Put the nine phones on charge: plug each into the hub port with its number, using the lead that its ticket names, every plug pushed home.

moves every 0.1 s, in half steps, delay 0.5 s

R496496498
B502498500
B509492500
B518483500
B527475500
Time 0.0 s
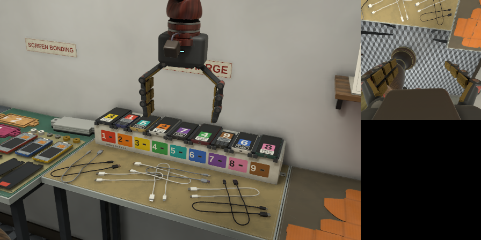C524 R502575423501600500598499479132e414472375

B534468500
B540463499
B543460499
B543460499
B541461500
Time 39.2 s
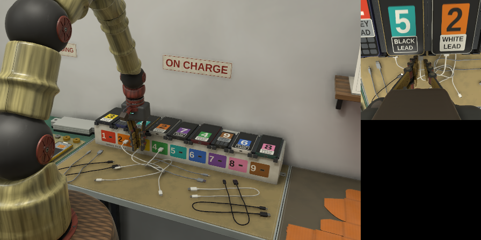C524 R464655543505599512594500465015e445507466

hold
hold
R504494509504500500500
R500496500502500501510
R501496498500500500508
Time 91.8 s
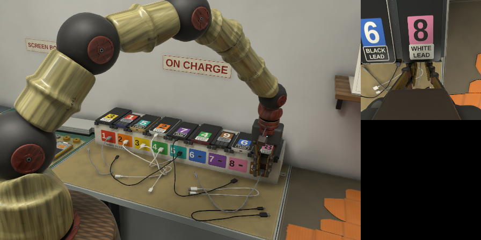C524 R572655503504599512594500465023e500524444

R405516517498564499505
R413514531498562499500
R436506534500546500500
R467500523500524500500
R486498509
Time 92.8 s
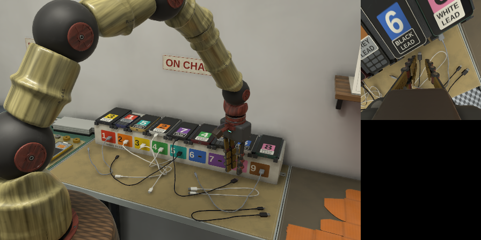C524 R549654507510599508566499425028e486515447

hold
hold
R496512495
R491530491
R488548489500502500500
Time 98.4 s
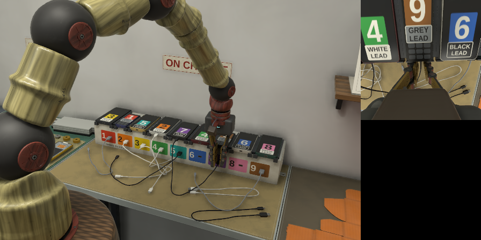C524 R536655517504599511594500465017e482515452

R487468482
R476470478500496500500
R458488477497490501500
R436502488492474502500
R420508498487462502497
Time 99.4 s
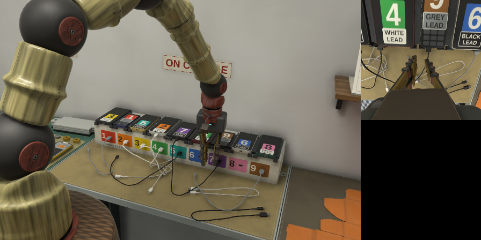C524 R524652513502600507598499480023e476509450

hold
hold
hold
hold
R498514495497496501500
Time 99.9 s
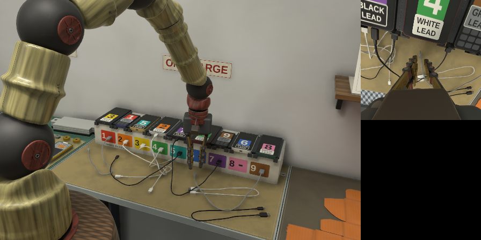C524 R516655513501600504600499491020e473510452

R499532493496494500500
R499550493496492500500
R499550497496494500500
R498538495
R497518496498498499500
hold
R496500498500500500480
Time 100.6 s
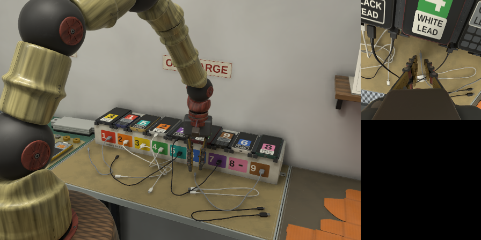C524 R516659513501600502600500494020e475514454

R496500498500500500500
hold
hold
hold
R499498497
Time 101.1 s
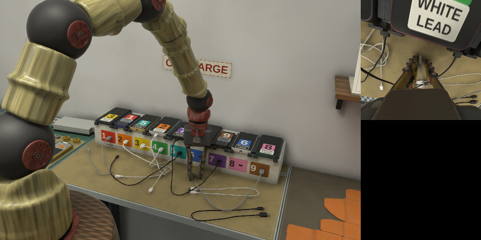C524 R516666513501600500600499496020e476518457

hold
hold
hold
hold
hold
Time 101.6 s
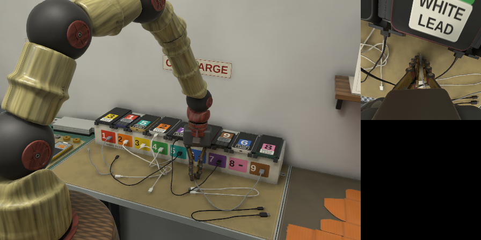C524 R516666513500600500600500497007e476518457

hold
R501476498502504501500
R506452497504508505500
R519418499510520510500
R527402496516530517500
R548400494519536519500
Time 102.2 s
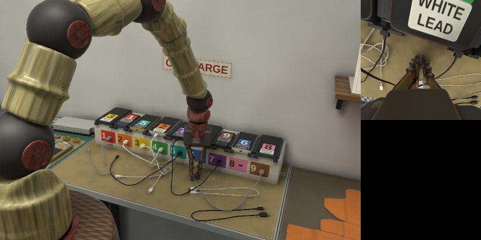C524 R516666513500600500600500497007e476518457

R566418492519534519500
R568446495515524515500
R560470502510514507500
R534488504
R512494502
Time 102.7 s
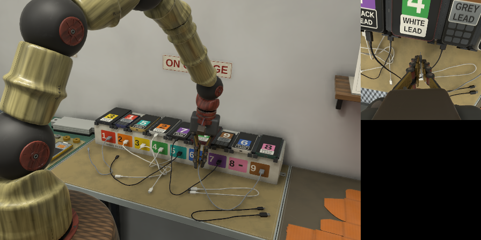C524 R522649512492599511597510479007e478508447

hold
R496494498
R499496497500502500500
hold
hold
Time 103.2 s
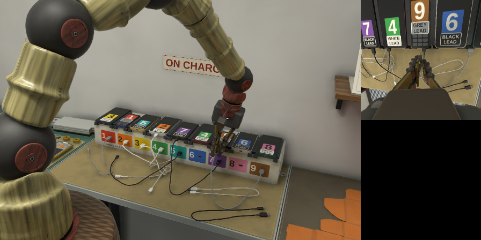C524 R534642512487597519593519468007e484508442

hold
R499498506
R504498514
R507496517501500498500
R505496516
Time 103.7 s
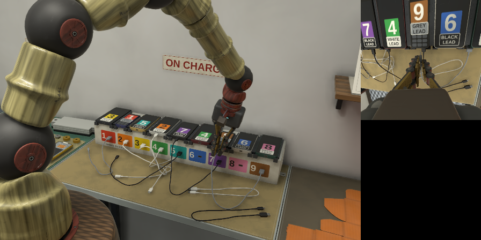C524 R535642512487597519593519468007e484508442

R502494513504500497500
R505496512
hold
hold
hold
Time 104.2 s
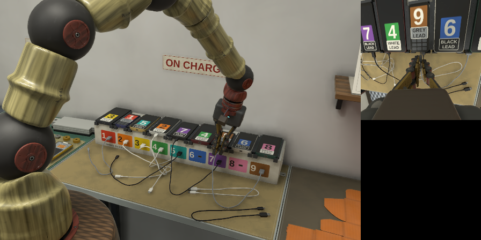C524 R535642515487597519593518468007e485509444

R504494509
R508494515
R506494514
hold
hold
R502494505503500499500
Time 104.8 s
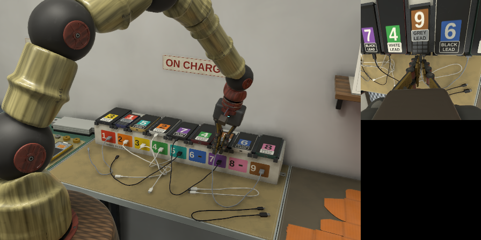C524 R536642516488597520593518468007e485510444

R498496499500500500510
R498496499500500500508
hold
hold
hold
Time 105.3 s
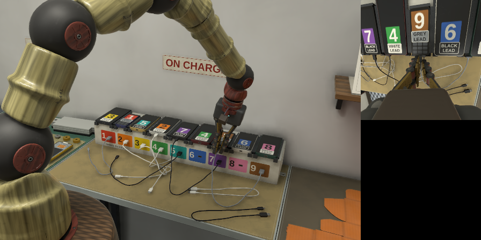C524 R536642516487597519593519468007e485511445

R495498497
R496496495
R492482489
R490468481500498500500
R484464471499490497500
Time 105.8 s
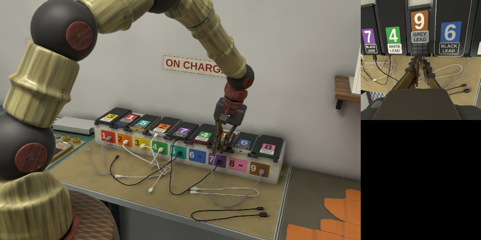C524 R536641517487597519593519468015e485510445

R479470464499478497500
R472480458497456496500
R469484456496436495509
R465490454495424493500
R465492454496422491500
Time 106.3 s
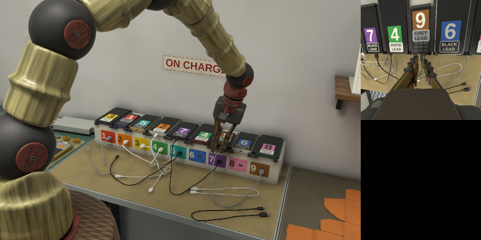C524 R535638515487597519593519469015e483506442

R465496454496422491500
R465502454498422492500
R468514458498422490500
R471524462500422491500
R475534466502422492500
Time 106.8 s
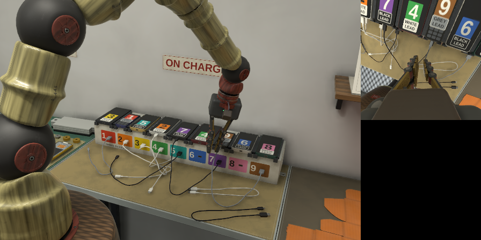C524 R528635504485598510598513514015e478502439

R480538474504422493500
R484544478504422493500
R486546484504424493500
R489544487506430494500
R490538488507440495500
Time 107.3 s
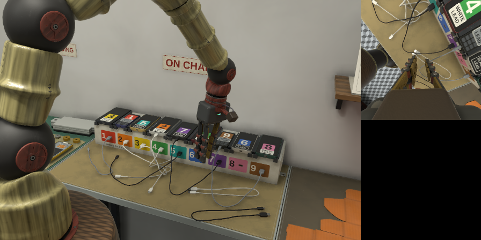C524 R521638494490599500568507573024e474500437

R493530492505458496500
R495524493503476499500
R497514496501490498500
hold
R496498498
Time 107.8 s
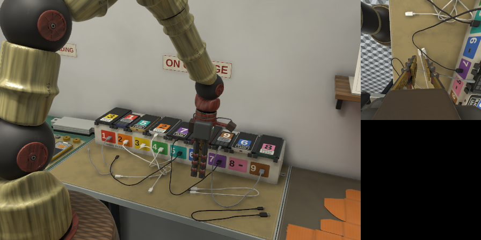C524 R518650490496600499511501599024e473503439

R496496498500500500500
hold
hold
hold
R509510496501504498493
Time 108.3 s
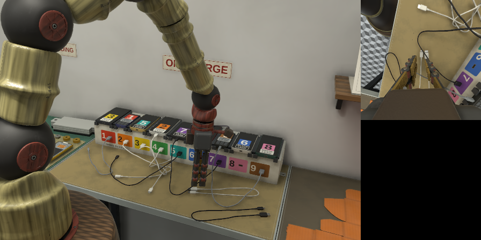C524 R517655489498600500495500600024e474504440

R521524495501508498500
R522544493499510497500
R515552497500510496500
R504542497
R500520500
R497500505
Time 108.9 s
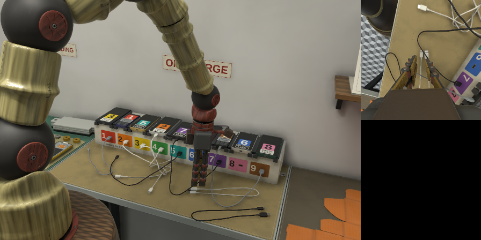C524 R518657489498600500497500600024e476506440

R492498507
R486498506
R481500501
R481498497
R486498497
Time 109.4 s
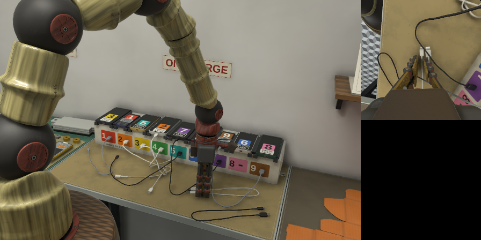C524 R522666489500600500502500600017e479512444

hold
hold
R496498498500500500483
hold
hold
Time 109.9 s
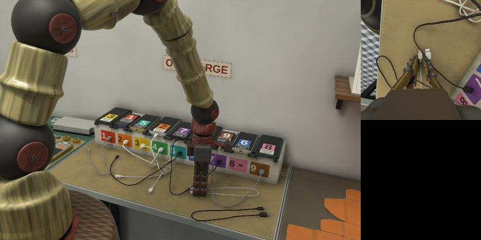C524 R519666489500600500502500600017e478512444

hold
hold
R498498499
hold
hold
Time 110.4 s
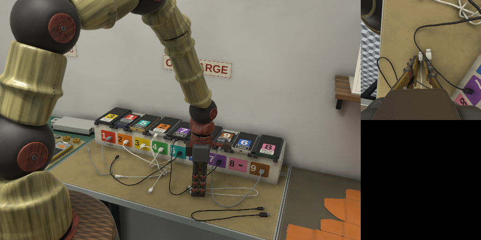C524 R518666490500600500502500600017e477511444

hold
hold
hold
hold
R505472496502508501500
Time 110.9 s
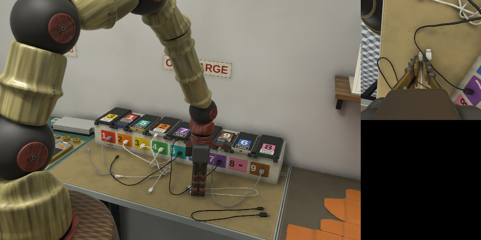C524 R518666489500600500502500600011e478512444

R514446491502520501500
R538418475502540501500
R561412458499560502500
R585414448499570502500
R595426442499574502500
R599438437499574502500
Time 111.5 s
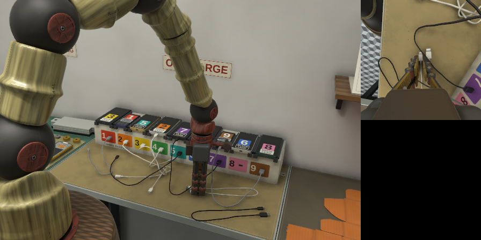C524 R519662489500600501508499600011e477509442

R602442436500574500500
R604446437498572499500
R604446445498572499500
R595452471498572499500
R583458510500572500500
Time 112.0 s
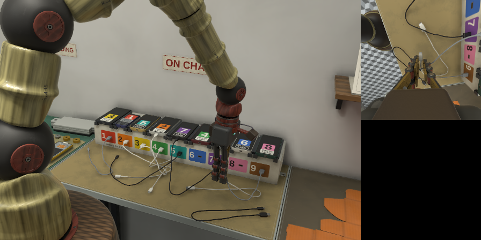C524 R540643476498600502561499579011e481500429

R556476566500572500500
R529494606501572498500
R513520625499574497500
R511538619501570498500
R509546593503554499500
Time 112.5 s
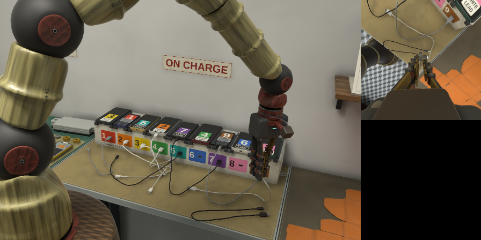C524 R564631467499600503596500529011e490501423

R506542565505532498500
R500524534504514497500
R496508512
R496496503
R496498498
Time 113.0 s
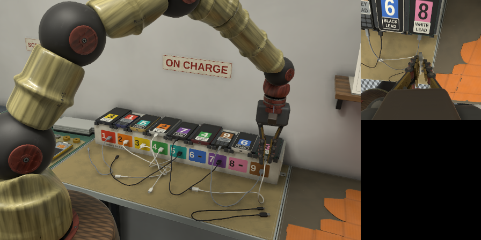C524 R570637494501600502596500471011e496514439

hold
hold
hold
R500496504
R502496513
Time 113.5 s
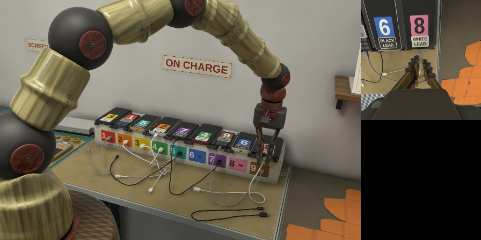C524 R571640499502600504594499465011e497517441

R507496517503500499500
R507494517
R504492514
R502492513
R503494511
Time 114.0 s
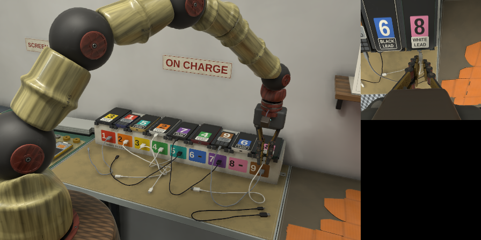C524 R571641500502600503594499465011e497518442

hold
hold
R503492511504502497500
R504492514
hold
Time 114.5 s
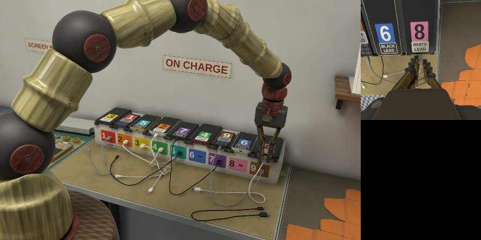C524 R572641502501600504594500465011e498520444

R506492514
R506492514506500497500
hold
hold
hold
R501494507503500499500
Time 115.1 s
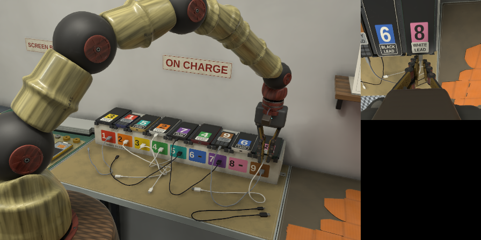C524 R572641502501600503593500464011e499521444

R498496499500500500510
R498496499500500500508
hold
hold
hold
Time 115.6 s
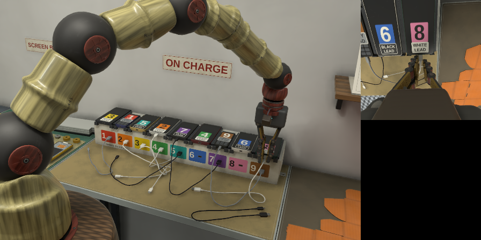C524 R572641502501600503594500465011e499521444

hold
R494492494
R493480487
R489466483
R473460483503490499500
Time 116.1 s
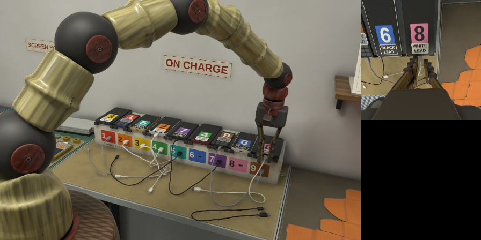C524 R572641503501600503594501465019e499521444

R448466486503478499500
R425470487503452499500
R409468488503432499509
R399474485503418499500
R398480484503416499500
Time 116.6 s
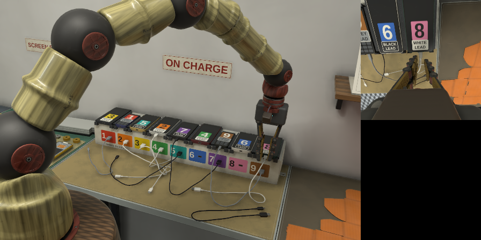C524 R570636500501600504594501467019e496516441

R398488484504416502500
R398496487503416504500
R401512486503416504500
R406532486503416504500
R422556488503418504500
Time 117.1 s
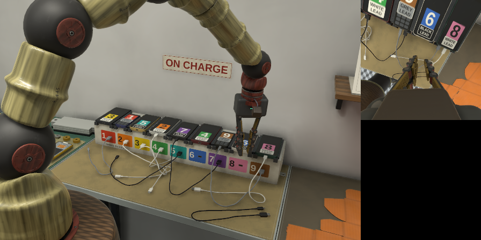C524 R549630497500600507597499522024e483502436

R439574490503418504500
R461580493503424504500
R478572495503436504500
R488554496501456503500
R495536497502476501500
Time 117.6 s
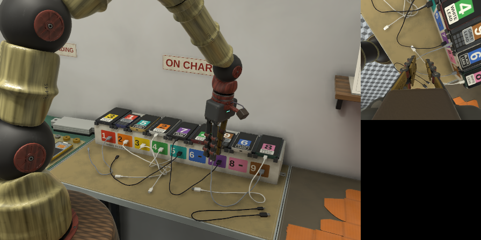C524 R525636494493600506558499581028e474498435

R496516498500490500500
R496506498500496500500
R498500499
R498498499
hold
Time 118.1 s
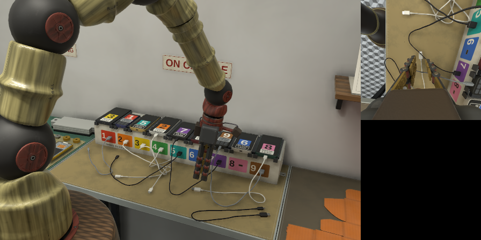C524 R520653493488599502515499599028e478507441

hold
R504514484498502490495
R511532472498504483500
R507544474500502484500
R506540489500502491500
R500526509498500495500
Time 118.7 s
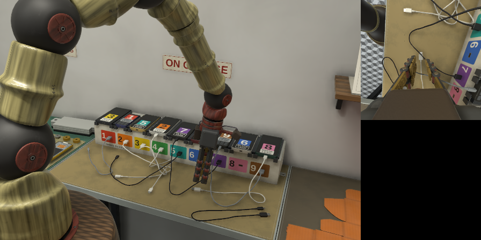C524 R520654493488599502513499599028e479508441

R501510523498500499500
R499502522501500503500
R496508507502500510500
R494508499503500511500
R496502498502500508500
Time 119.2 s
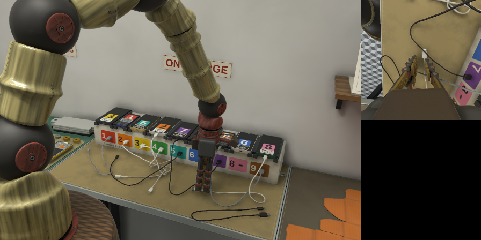C524 R522663490497600501515499599023e480512443

R496500498
hold
hold
R496498498500500500477
hold
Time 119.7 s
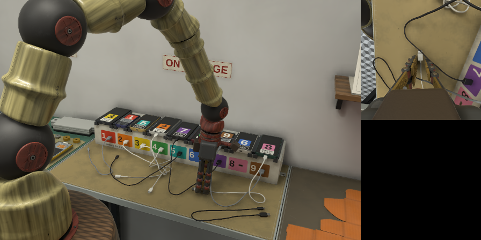C524 R522666493492600502514499599023e482515445

hold
hold
hold
R498498499
hold
hold
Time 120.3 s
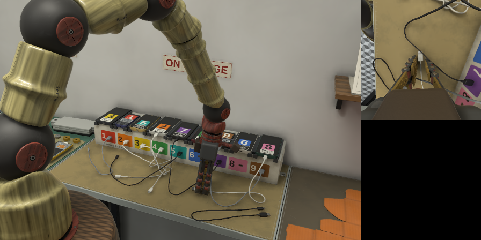C524 R522666493491600502515500599023e482515445

hold
hold
hold
hold
R500492487
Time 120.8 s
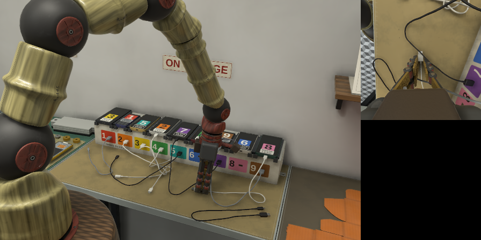C524 R522666493491600502515500599015e482515445

R502484476
R501468469
R496454473
R488444489500508500500
R473438508499520502500
R450424530499542502500
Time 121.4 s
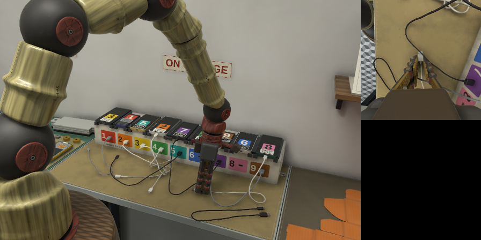C524 R522665491491600502515499599015e482514443

R434408544499564502500
R429396553499576502500
R447396553501578503500
R510422546503578504500
R577454534503580504500
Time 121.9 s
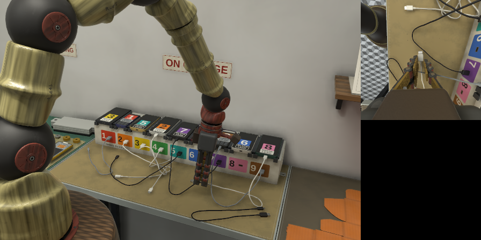C524 R518652490491600504528499596015e475504438

R625482521503580504500
R638496512502580501500
R630516506501578498500
R617538506501578498500
R592574506502578496500
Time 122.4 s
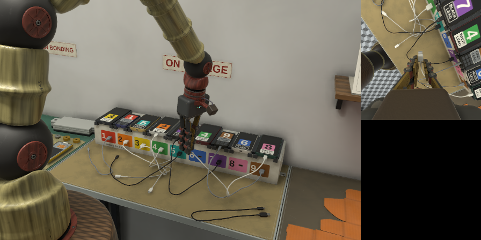C524 R514631502495599509582499558015e467494435

R571598506502576496500
R543598505502558496500
R525574504502536496500
R511542501
R501516498501504498500
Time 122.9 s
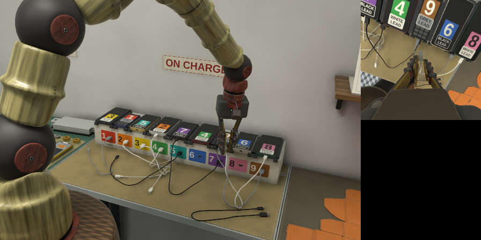C524 R545638505500599512600501493015e483506440

hold
hold
hold
R498498499
hold
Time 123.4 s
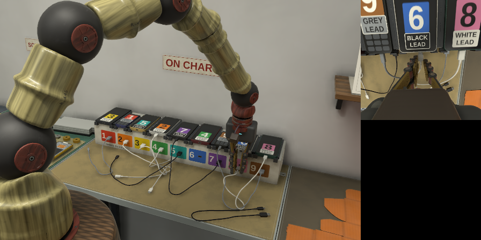C524 R552655506505599512594500465015e490516445

R500496500
R503496504
R503496506
R502498508
R503496511501500498500
